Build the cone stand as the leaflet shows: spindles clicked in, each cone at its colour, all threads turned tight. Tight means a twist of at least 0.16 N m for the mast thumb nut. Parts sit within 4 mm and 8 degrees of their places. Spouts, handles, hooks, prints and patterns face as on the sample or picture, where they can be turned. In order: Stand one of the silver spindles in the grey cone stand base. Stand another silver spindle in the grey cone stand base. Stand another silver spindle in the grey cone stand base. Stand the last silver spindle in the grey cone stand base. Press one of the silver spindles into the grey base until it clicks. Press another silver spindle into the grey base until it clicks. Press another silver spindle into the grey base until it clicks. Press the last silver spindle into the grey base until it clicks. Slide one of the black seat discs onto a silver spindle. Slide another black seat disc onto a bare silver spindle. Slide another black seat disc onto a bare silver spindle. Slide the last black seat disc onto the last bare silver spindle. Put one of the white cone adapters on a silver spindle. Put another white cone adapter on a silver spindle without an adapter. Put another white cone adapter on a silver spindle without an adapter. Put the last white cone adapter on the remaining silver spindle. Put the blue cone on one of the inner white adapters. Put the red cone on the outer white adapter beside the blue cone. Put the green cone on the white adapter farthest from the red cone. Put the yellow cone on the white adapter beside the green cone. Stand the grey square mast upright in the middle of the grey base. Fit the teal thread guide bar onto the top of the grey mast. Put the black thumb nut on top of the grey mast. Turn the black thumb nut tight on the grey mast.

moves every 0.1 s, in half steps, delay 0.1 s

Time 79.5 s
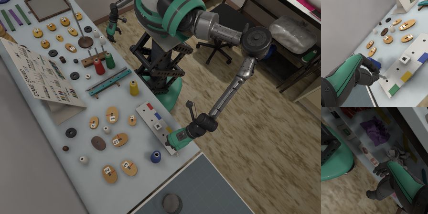C566 R430768516520594528444534425060t515509624i521584625m504585625r488585622l472586609e502676548 L528704297500600500592500540000t516462625i524448625m507445626r490459559l479459553e591618367

L502506500
hold
hold
hold
hold
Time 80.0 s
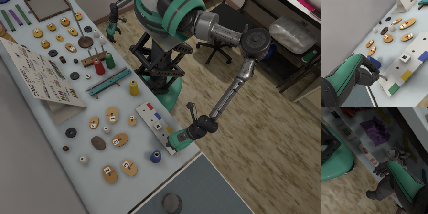C566 R430768516520594528444534425060t515509624i521584625m504585625r488585622l472586609e502676548 L528705297500600500592500540000t516462625i524448625m507445626r490459559l479459553e591618366

hold
L505502503497498503500
L510504506495498505500
L512504506495500505500
L507504505
L504506499498500502500
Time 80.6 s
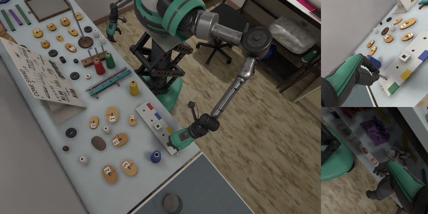C566 R430768517520594528444534425060t515509624i521584625m504585625r488585622l472586609e502676548 L530706298497600497592504540000t516462625i524448625m507445626r490459559l479459553e593619368

L502508498
L499508496
L498508498
L498508498
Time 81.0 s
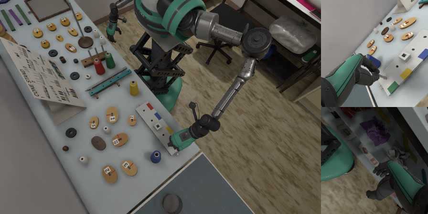C566 R430768516520594528444534425060t515509624i521584625m504585625r488585622l472586609e502676548 L530708297497600497591504540000t516462625i524448625m507445626r490459559l479459553e592620368

L500508498
L500510500
L500510500
L500510502
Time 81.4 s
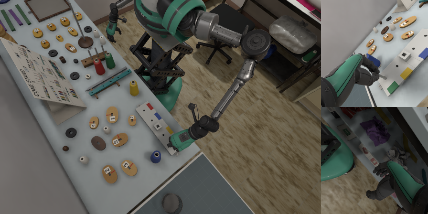C566 R430768516520594528444534425060t515509624i521584625m504585625r488585622l472586609e502676548 L530710297497600497591504540000t516462625i524448625m507445626r490459559l479459553e592621367

L500510502
hold
hold
hold
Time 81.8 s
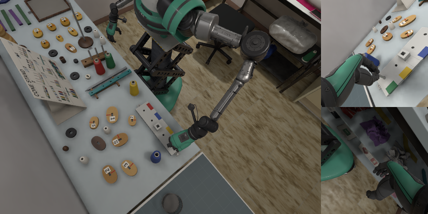C566 R430768516520594528444534425060t515509624i521584625m504585625r488585622l472586609e502676548 L530711297497600497592504540000t516462625i524448625m507445626r490459559l479459553e592621367

L500500498t499497499m500503499
L498500498t500499500i500501500m500501500
Lt500501500i500499500m500499500
L496500499t500502500i500498500m500498500
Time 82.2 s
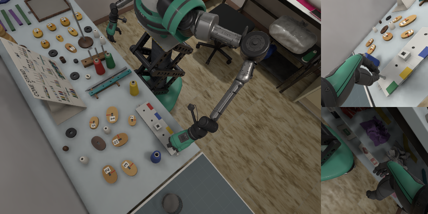C566 R430768517520594528444534425060t515509624i521584625m504585625r488585622l472586609e502676548 L530711297497600497591504540001t516463625i524448625m507444626r490459559l479459553e592621367

L495500497t500502500i500497500m500497500
L495496497t500503500i500496500m500497500
L502470502t500509499i500490500m500492499r500500502l500500502
L504444507500502500500t499515499i500485500m500488499
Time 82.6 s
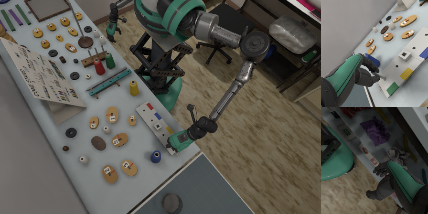C566 R430768516520594528444534425060t515509624i521584625m504585625r488585622l472586609e502676548 L529710297497600497592504540010t516467625i524443625m507440626r490459559l479459554e592621367

L480436527500506498500t499511499m500490499
L446448551503514497500t499505500r500500502l500500502e496464509
L422468569507520496500t500499500e484470493
L413486575509522496500r500500502
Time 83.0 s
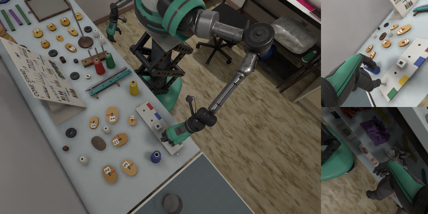C566 R430768517520594528444534425060t515509624i521584625m504585625r488585622l472586609e502676548 L521699306498600499595502532031t515477624i524431625m507430625r490459562l478459556e592614369

L409498578513524495500r500500502l500500502
L411500578513524493500
L412500580515526493500r500500502
L412502580515526494500l500501501
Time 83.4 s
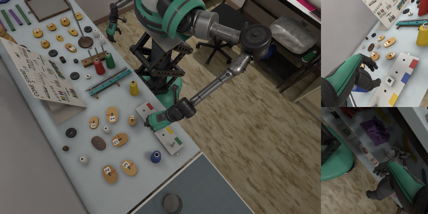C566 R430768516520594528444534425060t515509624i521584625m504585625r488585622l472586609e502676548 L502699322504600508599495516030t515476624i524431625m507430625r490459564l478459558e587615363

L412502582515524494500
L414502583513522495500r500501501
L417500585510520498500
L417500587508520500500r500501501l501501501
